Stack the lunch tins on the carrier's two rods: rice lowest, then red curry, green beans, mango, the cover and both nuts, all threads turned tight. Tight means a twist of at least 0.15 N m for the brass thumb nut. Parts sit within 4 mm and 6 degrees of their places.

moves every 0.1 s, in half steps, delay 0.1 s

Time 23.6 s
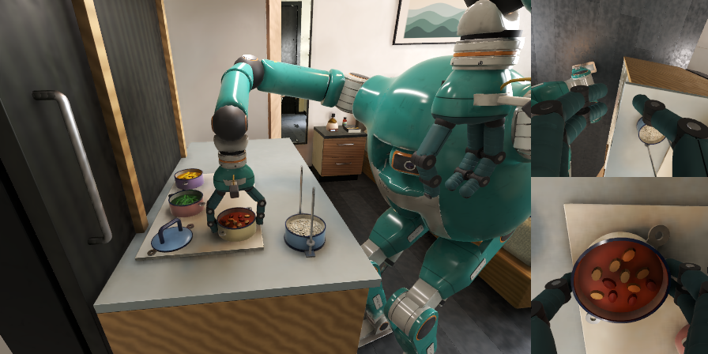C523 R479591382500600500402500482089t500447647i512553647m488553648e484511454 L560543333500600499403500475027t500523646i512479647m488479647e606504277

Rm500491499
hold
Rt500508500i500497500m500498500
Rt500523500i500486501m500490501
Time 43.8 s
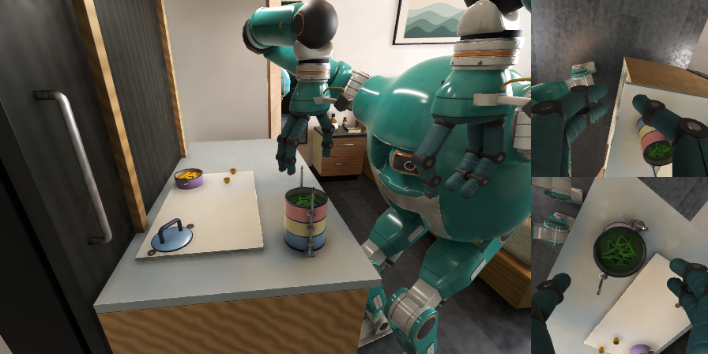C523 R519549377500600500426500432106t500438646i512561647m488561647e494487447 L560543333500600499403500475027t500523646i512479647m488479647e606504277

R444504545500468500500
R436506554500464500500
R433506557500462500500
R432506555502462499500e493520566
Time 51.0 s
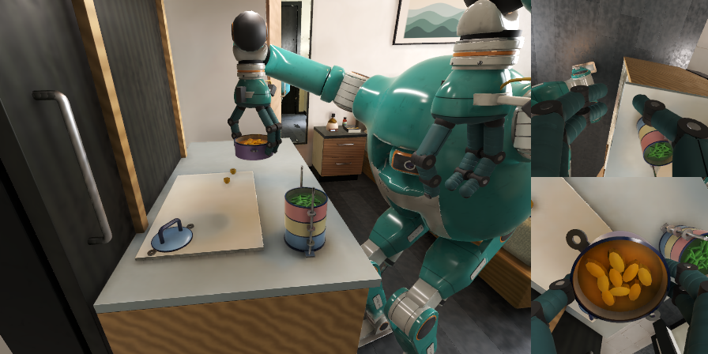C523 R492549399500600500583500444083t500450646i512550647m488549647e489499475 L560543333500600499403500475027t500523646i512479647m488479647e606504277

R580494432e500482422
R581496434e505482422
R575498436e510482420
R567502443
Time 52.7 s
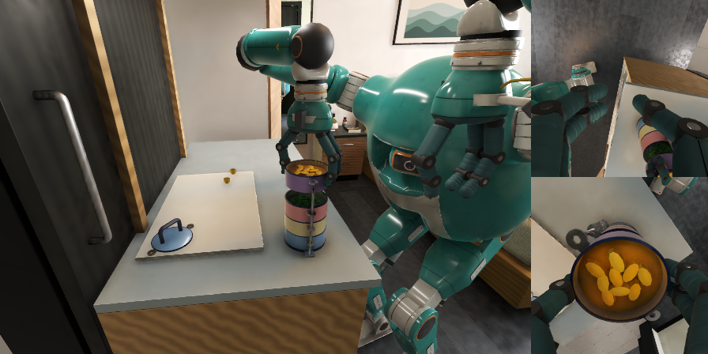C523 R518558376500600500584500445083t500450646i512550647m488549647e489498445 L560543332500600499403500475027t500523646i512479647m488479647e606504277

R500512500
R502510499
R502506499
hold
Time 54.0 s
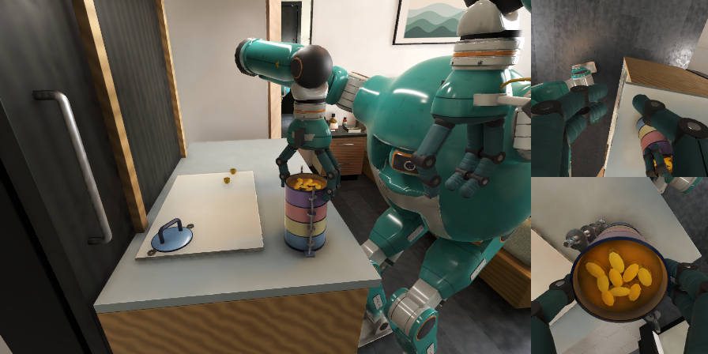C523 R519566376500600500584500445083t500450646i512551647m488549647e488501444 L560543333500600499403500475027t500523646i512479647m488479647e606504277

hold
R500498500
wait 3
R500500500t500522499i500484500m500480499
Rt500504500i500497500m500497500
Rt500499500i500501500m500501500
Rt500498500i500503500m500502500
Rt500497500i500503500m500503500
Rt500493500i500506500m500506500
Rt500493500i500506500m500507500
Rt500495500i500503500m500504500
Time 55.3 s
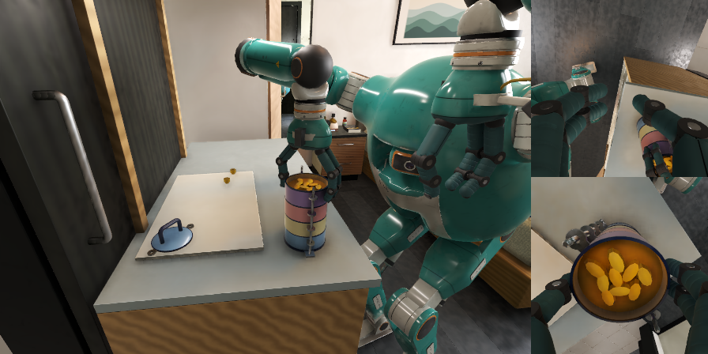C523 R519566376500600500584500445092t500445646i512555647m488554647e488501444 L560543333500600499403500475027t500523646i512479647m488479647e606504277

Rt500499500
Ri500499499
R500496500t500497500i500504499m500504500
R500482500t500496500
R499466503
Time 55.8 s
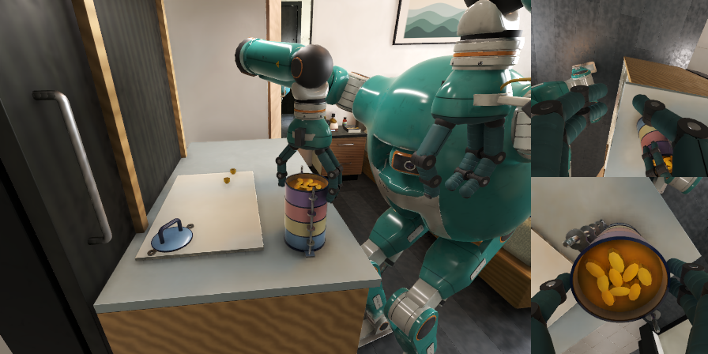C523 R519565376500600500584500445100t500441646i512558647m488558647e488501444 L560543333500600499403500475027t500523646i512479647m488479647e606504277

R501446502
R500438500
R500448500
R500466500
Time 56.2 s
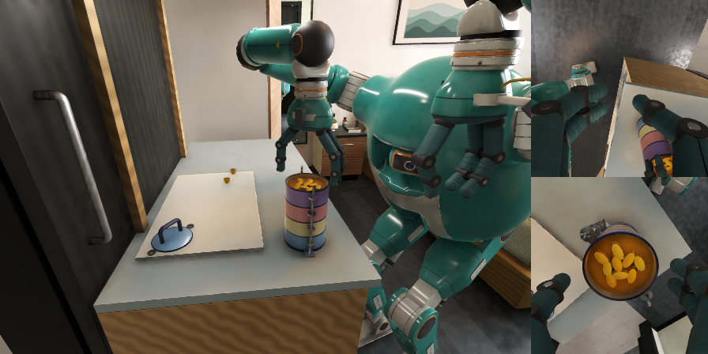C523 R519557376500600500584500445107t500437646i512561646m488561647e489497445 L560543333500600499403500475027t500523646i512479647m488479647e606504277

R500484500
hold
hold
R476502498t500504500i500497500m500499500e500498506
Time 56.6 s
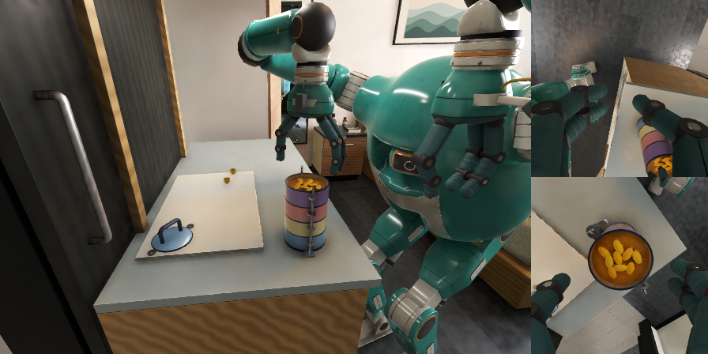C523 R518550376500600500584500445107t500437646i512562646m488561647e490495445 L560543333500600499403500475027t500523646i512479647m488479647e606504277

R448502497501498502500t500512500i500489500m500490500
R421502498t500513500i500488500m500489500
R402504498i500488500m500489500
R393506497500498500500t500505500i500488500m500489500e490520514
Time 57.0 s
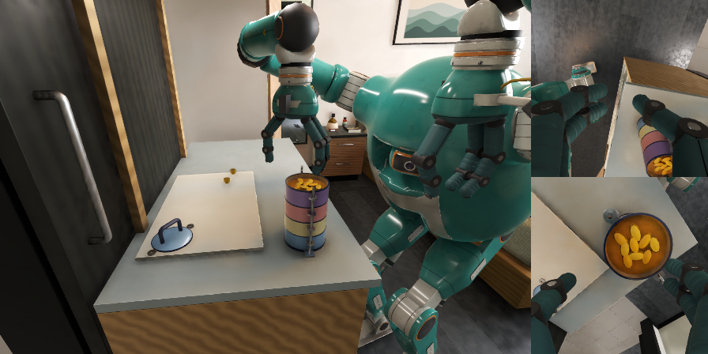C523 R508551376500600500584500446091t500446646i512553646m488554647e489496448 L560543333500600499403500475027t500523646i512479647m488479647e606504277

R393510497t500503500i500488500m500489500e493516509
R397522496t500504500i500488500m500489500e492522501
R399532495500498500500t500507500i500488500m500488500e492528494
R401544496t500508500i500488500m500488500e491532486
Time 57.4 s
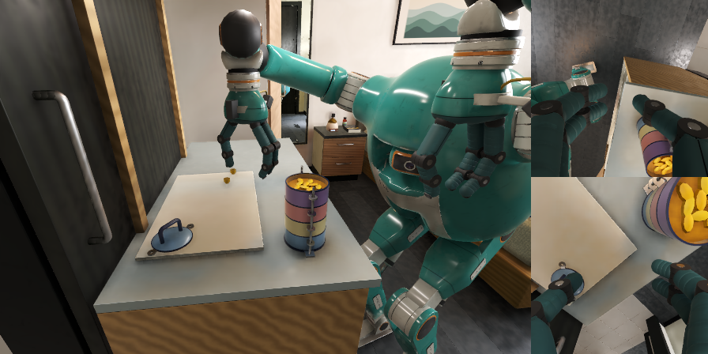C523 R485553375500600500585500447073t500451646i512540646m488542647e487501449 L560543333500600499403500475027t500523646i512479647m488479647e606504277

R406548497t500509500i500488500m500488500e493530487
R408552496t500510500i500488500m500488500
R408554496501498502500t500512500i500495500m500489500
R408554496t500512500i500495500m500494500
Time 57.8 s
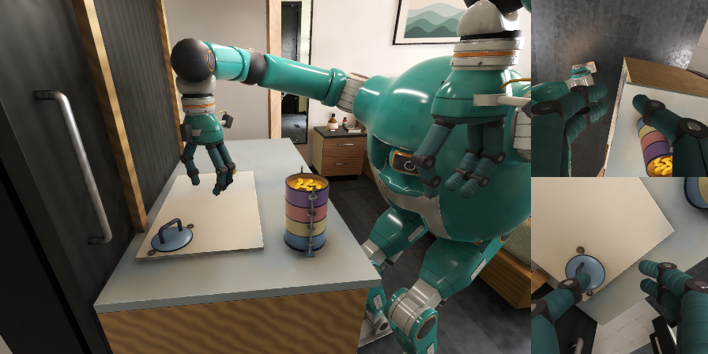C523 R464563375501600500585500447049t500461646i512527647m488529647e485508446 L560543333500600499403500475027t500523646i512479647m488479647e606504277

R412554497499498503500t500513500i500497500m500496500
R429546497t500504499i500495499m500495499
R448534497t500513496i500488497m500488496
R473518497t500504499i500498500m500497499
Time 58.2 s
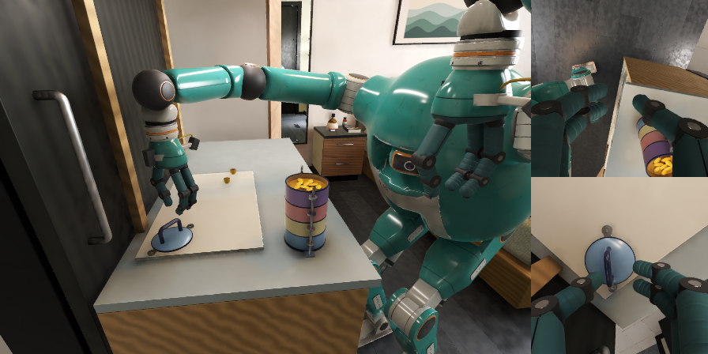C523 R446575374500600500586500449030t500475646i512522646m488522647e486517437 L560543333500600499403500475027t500523646i512479647m488479647e606504277

Rt500512497i500494498m500493498
R499500498t500498502i500505502m500506502
R500500500500500500500
hold
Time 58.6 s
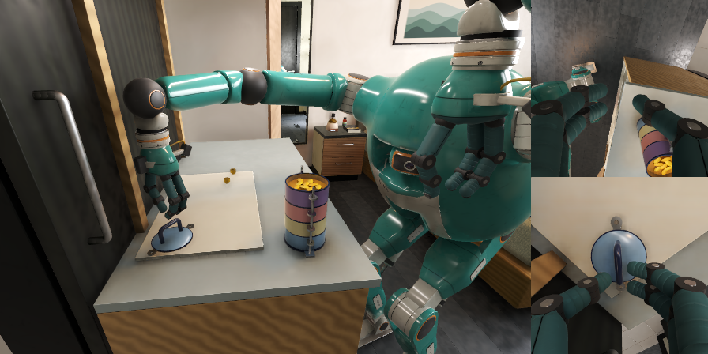C523 R442577374500600500586500449015t500483643i512516645m488515645e486519434 L560543333500600499403500475027t500523646i512479647m488479647e606504277

R500502500
R497516497
R494530496t500503500i500497500m500497500
R497538497t500505499i500496499m500496499
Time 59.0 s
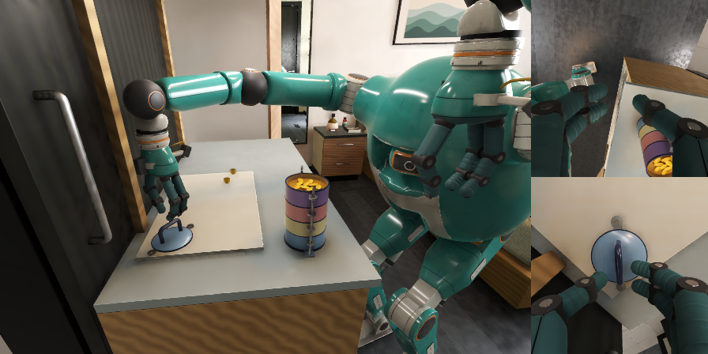C523 R442578374500600500586500449025t500479646i512520647m488521647e486520434 L560543333500600499403500475027t500523646i512479647m488479647e606504277

R498538501t500503500i500497500m500497500
R500524500t500506498i500495499m500495499
Rt500499500i500500501m500500501
Ri500501500
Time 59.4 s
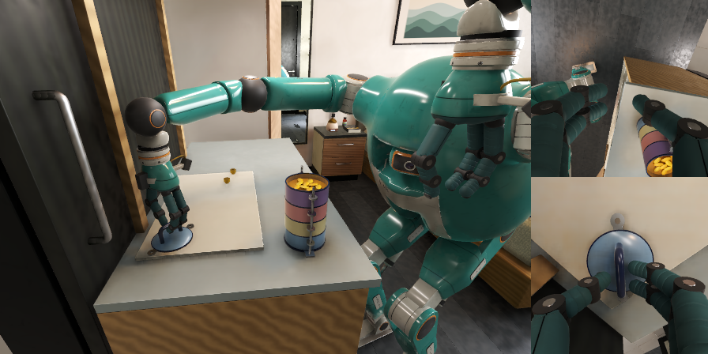C523 R442586374500600500586500449017t500483645i512517646m488517646e486524433 L560543333500600499403500475027t500523646i512479647m488479647e606504277

hold
Rt500503501i500495500m500496500
Ri500495500m500494500
Ri500495500
Rt500505500i500495500m500494500
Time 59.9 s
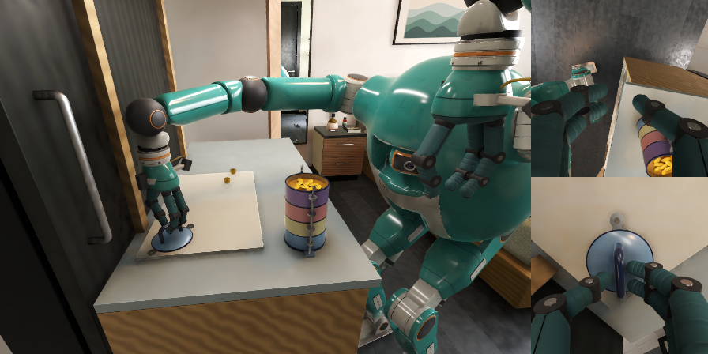C523 R442586373500600500586500449016t500483645i512515647m488516647e486524433 L560543333500600499403500475027t500523646i512479647m488479647e606504277

Rt500505500i500495500m500494500
Rt500505500i500495500m500494500
Rt500503499i500498499m500497499
Rt500507496i500495497m500494496
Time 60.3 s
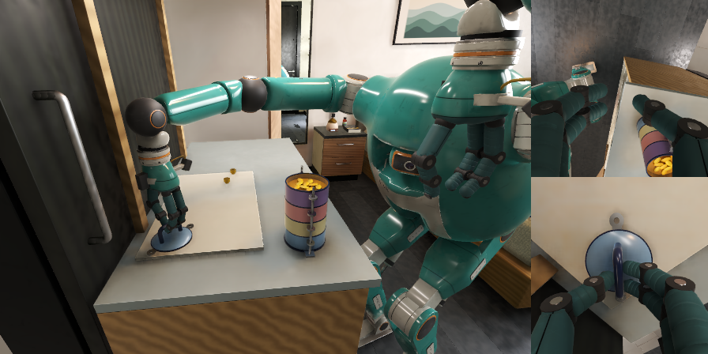C523 R442585373500600500586500449007t500487646i512511647m488510648e486524433 L560543333500600499403500475027t500523646i512479647m488479647e606504277

Rt500512494i500492496m500491495
Rt500513494i500491496m500490495
Ri500491496
hold
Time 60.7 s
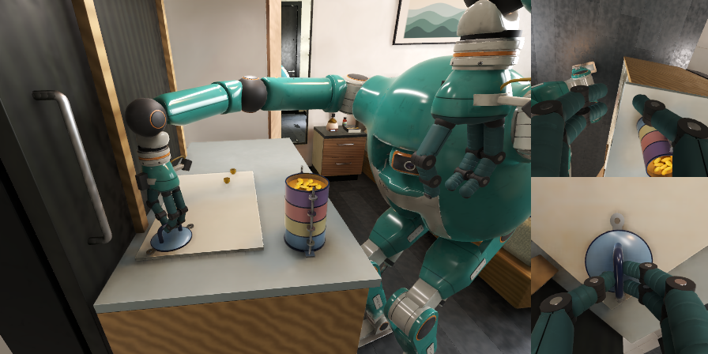C523 R442586373500600500586500449005t500488645i512510647m488510647e486524433 L560543333500600499403500475027t500523646i512479647m488479647e606504277

hold
R500474500e501482497
R504444499500498500500e504462499
R515416501500492500500
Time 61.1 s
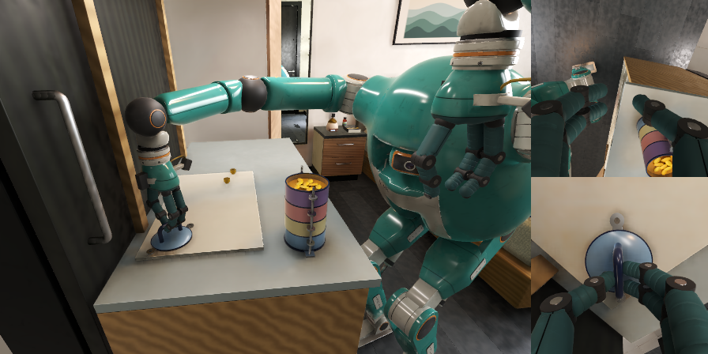C523 R442585373500600500586500449005t500488645i512510646m488510647e486522433 L560543333500600499403500475027t500523646i512479647m488479647e606504277

R532404501500484500500
R552404503500480500500
R572416505500480500500
R584428504502480499500
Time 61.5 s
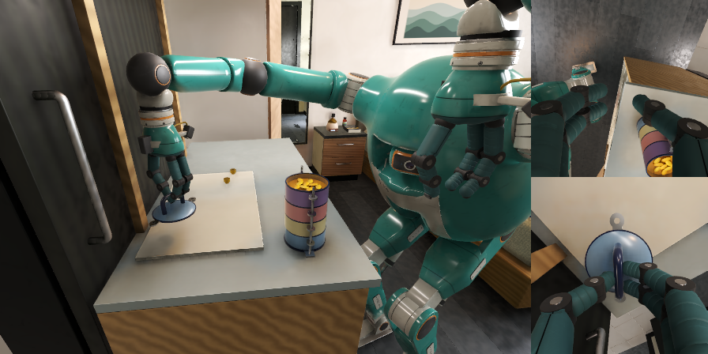C523 R448565373499600500591500458005t500488645i512510646m488510647e487512438 L560543333500600500403500475027t500523646i512479647m488479647e606504277

R591436504502480499500e505456532
R594440503499480498500e506460530
R597442504499480498500e508462523
R599450506501480497500e508468518
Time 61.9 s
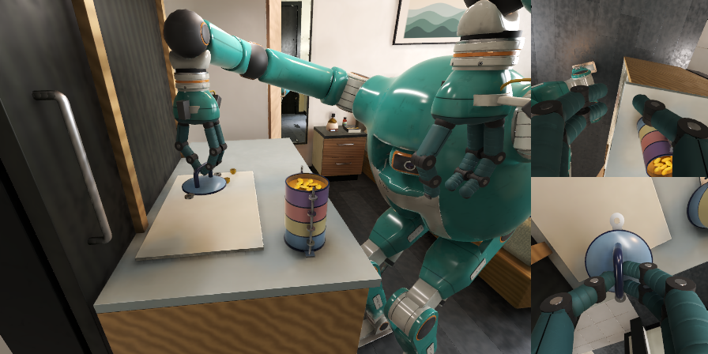C523 R467550374499600500596501472005t500488645i512510646m488510647e487502446 L560543332500600500403500475027t500523646i512479647m488479647e606504277

R604460506501480497500e508474510
R606476507499480498500e506480511
R609490509500480500500e506482506
R611496510500480500500e506486500
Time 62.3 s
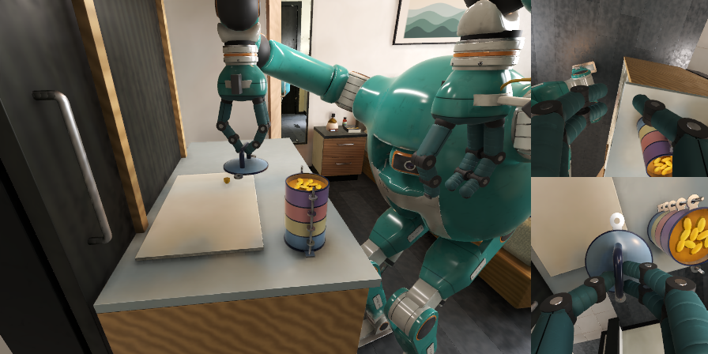C523 R490542376500600500599500487005t500488645i512510646m488510647e489496449 L560543332500600500403500475027t500523646i512479647m488479647e606504277

R611500510501480497500e507486491
R606502507501482497500e507488485
R596504507499484498500e510486480
R568514506499488498500
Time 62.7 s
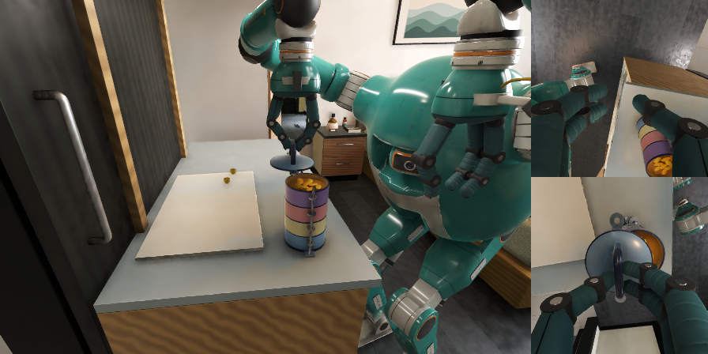C523 R514541378499600500600501501005t500488645i512510646m488510647e491493447 L560543333500600500403500475027t500523646i512479647m488479647e606504277

R537520504502492499500
R515516501
R504506499499500498500
hold
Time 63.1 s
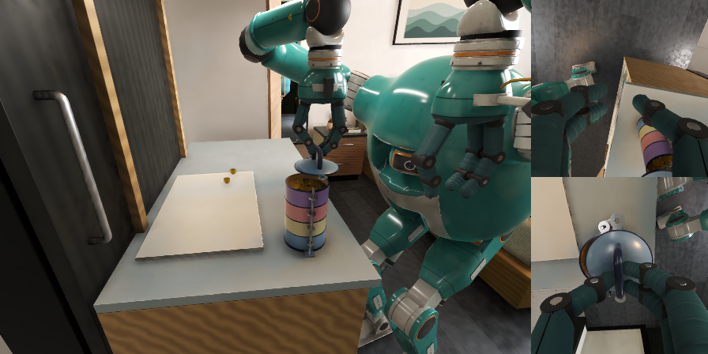C523 R524544379499600501600500508005t500488645i512510646m488510647e491493445 L560543333500600499403500475027t500523646i512479647m488479647e606504277

hold
hold
R496500499
R490502497
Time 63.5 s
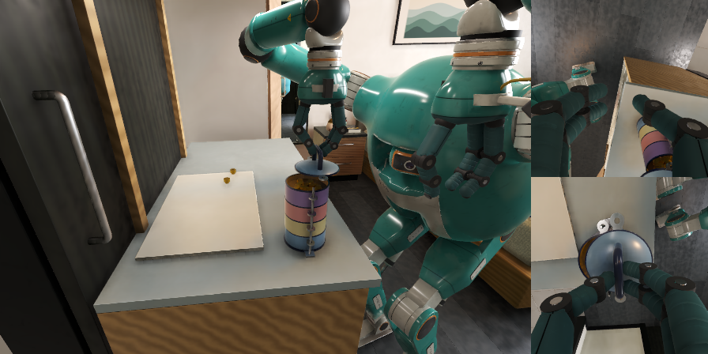C523 R524545378500600500600500508005t500488645i512510646m488510647e491493445 L560543333500600499403500475027t500523646i512479647m488479647e606504277

R488504496502498499500
R490504495
R490504495
R490502495
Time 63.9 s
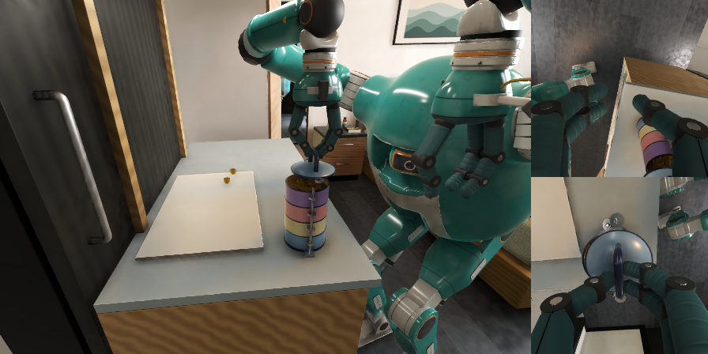C523 R522545378501600501600499508005t500488645i512510646m488510647e491494445 L560543332500600499403500475027t500523646i512479647m488479647e606504277

R490502495
R490504495500498500500
R492504496
R495506498
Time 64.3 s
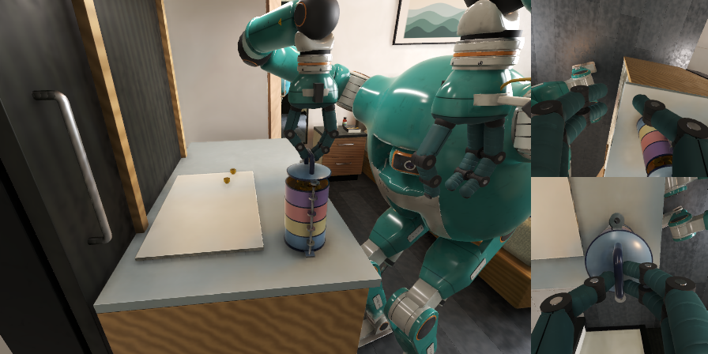C523 R519546377501600501600499509005t500488645i512510646m488510647e490495444 L560543333500600499403500475027t500523646i512479647m488479647e606504277

R497508499
R497510499
R500510500
R500510500
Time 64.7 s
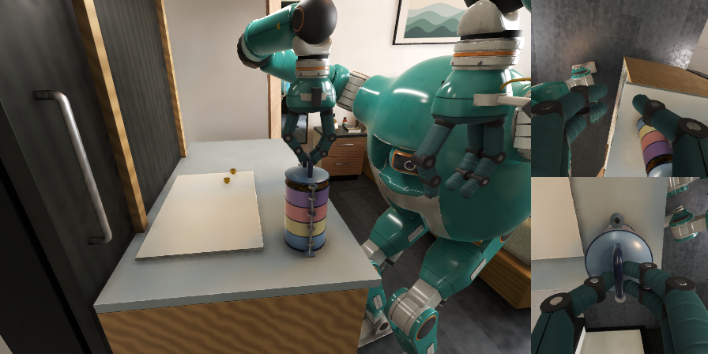C523 R519548376501600501600499509005t500488645i512510646m488510647e490496444 L560543333500600499403500475027t500523646i512479647m488479647e606504277

R500510500
R500510500
R500510500
R500510500
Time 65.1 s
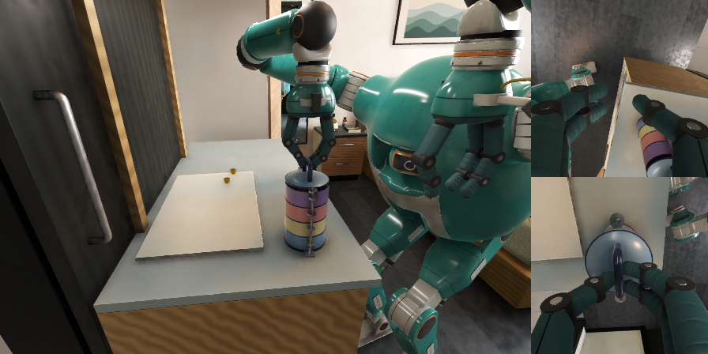C523 R519550376501600501600499509005t500488645i512510646m488510647e489497444 L560543333500600499403500475027t500523646i512479647m488479647e606504277

R500506500
R500502500
R500502500
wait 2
Rt500506498i500496499m500496499
Rt500501500i500499500m500499500
Rt500498500i500502500m500502500
Rt500497500i500503500m500503500
R500502500t500496500i500504500m500504500
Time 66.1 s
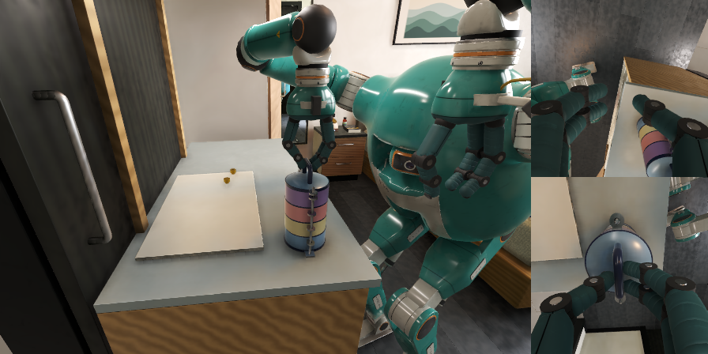C523 R519551376501600501600499509006t500487646i512511647m488510647e489498444 L560543333500600499403500475027t500523646i512479647m488479647e606504277

Rt500493500i500507500m500508500
Rt500495500
hold
hold
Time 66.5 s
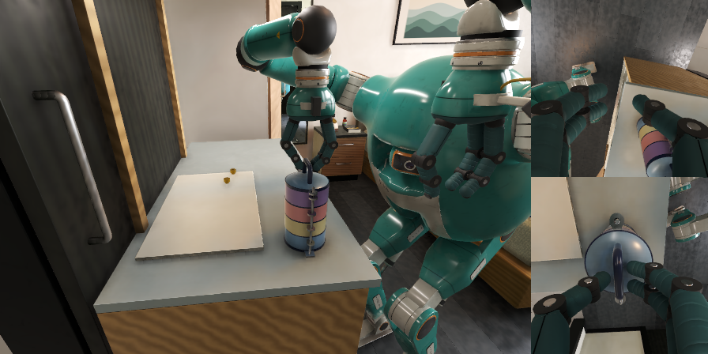C523 R519552376501600501600499509019t500481646i512517647m488517647e489498444 L560543333500600499403500475027t500523646i512479647m488479647e606504277

hold
R500492500t500498500i500503500m500502500
R500478500e507482502
R500468500i500502500
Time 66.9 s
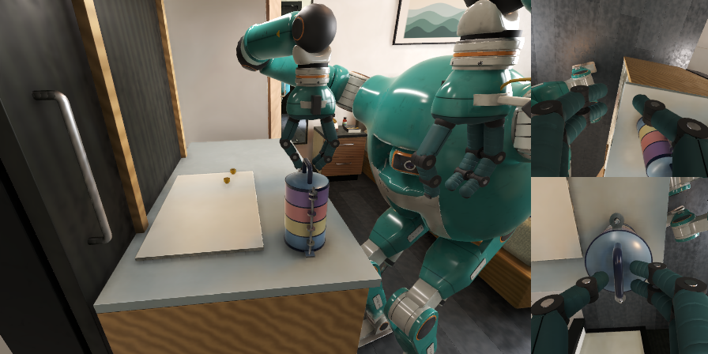C523 R519550376501600501600499509023t500479646i512520647m488520647e489498444 L560543333500600499403500475027t500523646i512479647m488479647e606504277

R501466502
R500474500498500501500
R500486500
hold
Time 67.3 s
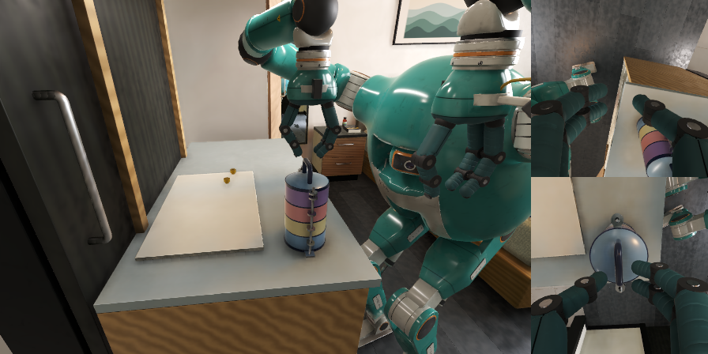C523 R519544376500600500600500509026t500478646i512521647m488521647e491494445 L560543333500600499403500475027t500523646i512479647m488479647e606504277

hold
hold
R488494515
R472488535501502502500
R453492559500506500500
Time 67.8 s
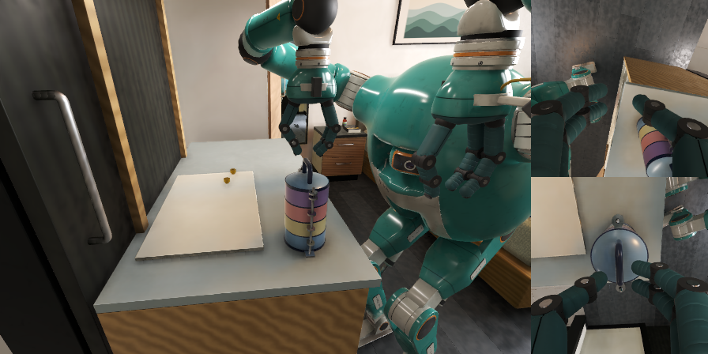C523 R518543377500600500600500509026t500478646i512521647m488521647e490494446 L560543332500600500403500475027t500523646i512479647m488479647e606504277

R441498574500506500500e491510588
R435508582500506500500e495514595
R435516582502506499500e498520592
R438530577502506499500e502524590
